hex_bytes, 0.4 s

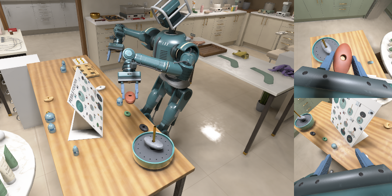R -217 548 1334, -15 74 -66, -98 -1 21, 74. L -58 511 791, 9 74 -67, -99 1 -11, 53. Base. Camera 820, 3 55 84, 100 -5 0

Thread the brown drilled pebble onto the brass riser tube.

80080080080080080053585E55FAF18117FD7EB9B9800800800
